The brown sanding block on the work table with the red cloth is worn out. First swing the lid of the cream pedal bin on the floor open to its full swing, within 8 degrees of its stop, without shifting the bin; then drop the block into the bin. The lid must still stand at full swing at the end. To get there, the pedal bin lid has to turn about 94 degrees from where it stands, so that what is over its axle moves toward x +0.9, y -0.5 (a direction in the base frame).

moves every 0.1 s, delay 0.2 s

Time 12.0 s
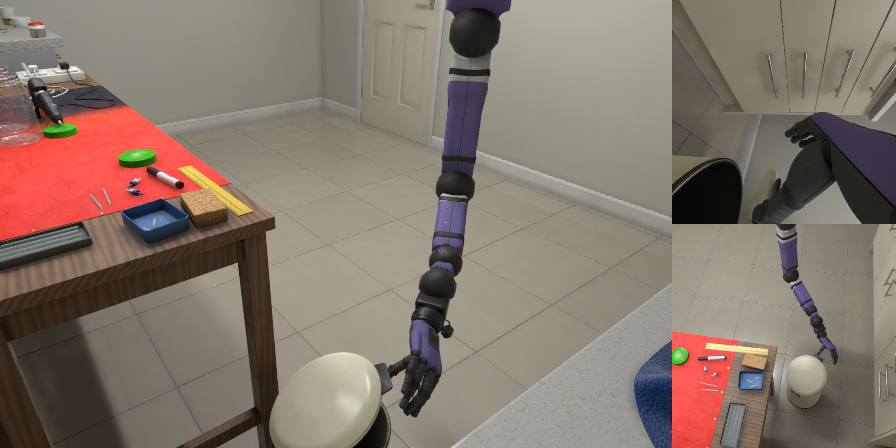C528 R530674411433565464531480407093t516490622i521603619m504605623r487605619l472602598e576622531

R465460496497503499500
R463461496498502499500t497499500
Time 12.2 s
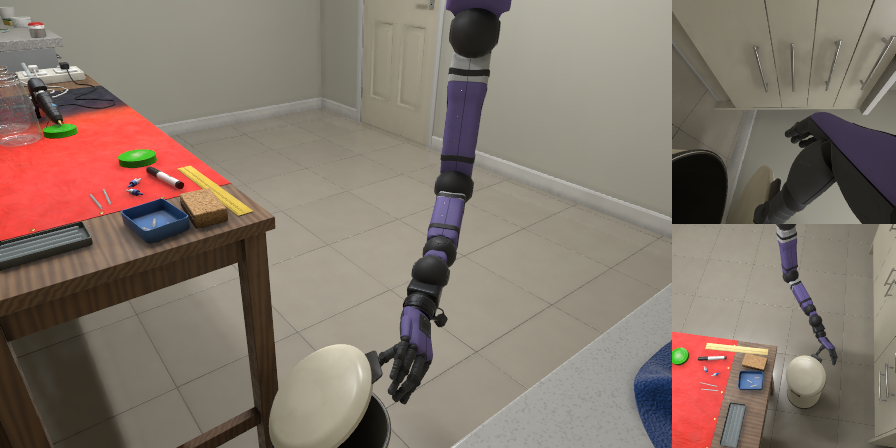C528 R524665410433565464528478407093t515491622i521603619m504605623r487605619l472602598e575622531

R461464496498502499500
R458467495498503499500
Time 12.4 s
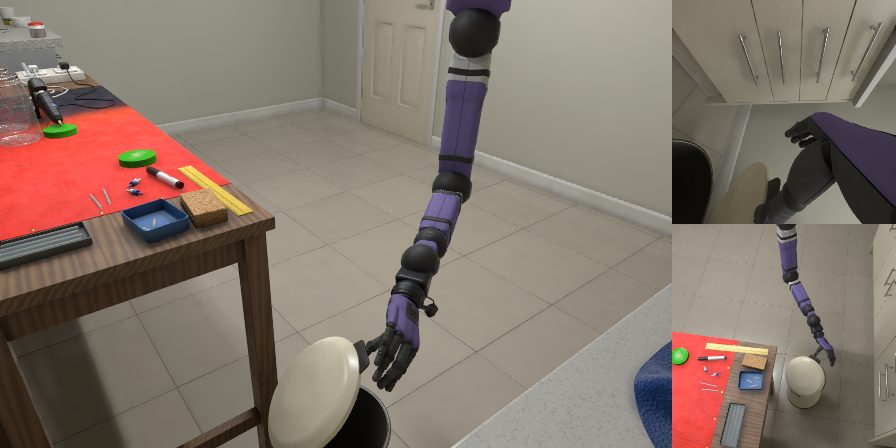C528 R517657410433565464526476407093t515491622i521603619m504605623r487605619l472602598e573622530

R456471494497503499500t498499500
R456474494497503499500
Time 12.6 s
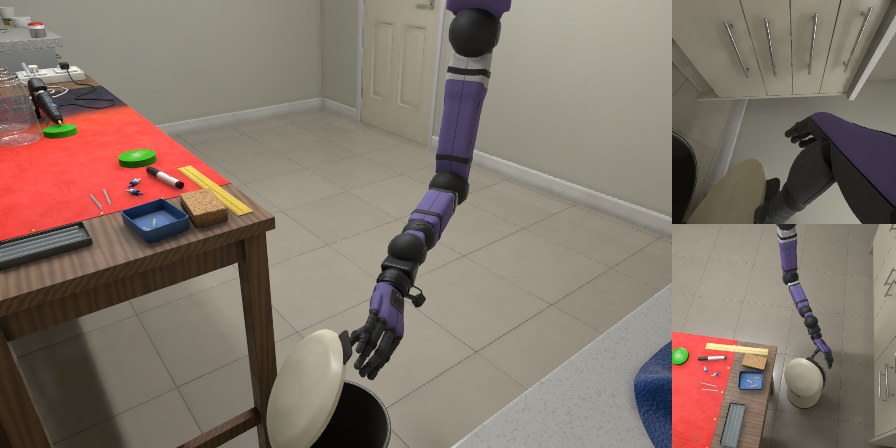C528 R509650409433565464525474407093t514490622i521603619m504605623r487605619l472602598e571621527

R457479496498503498500
R460482496498502499500t499500499
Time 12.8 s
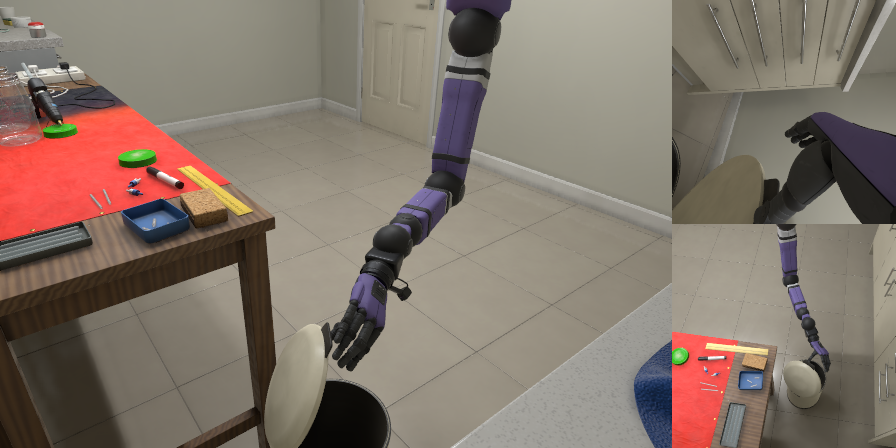C528 R500645407432565465522472407093t514489622i521603619m504605623r487605619l472602598e567620524

R463487496498502499500
R468490496t500501500
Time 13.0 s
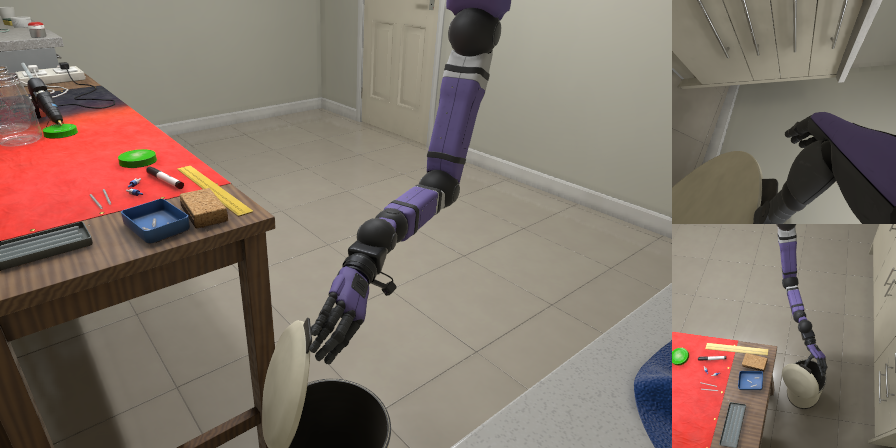C528 R492641406432565465520471406093t514489622i521603619m504605623r487605619l472602598e563619520

R473494497499501499500t500501500
R477496497
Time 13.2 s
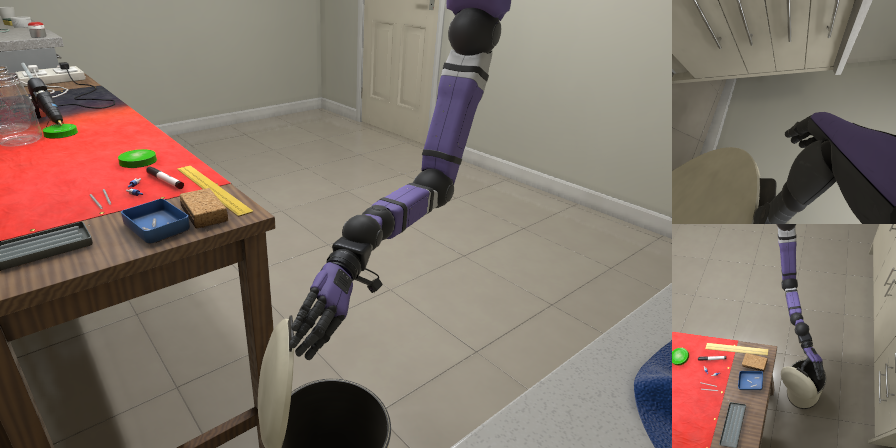C528 R485638405432565465519469407093t514489621i521603619m504605623r487605619l472602598e559617517

R480498498499501500500
R482497498
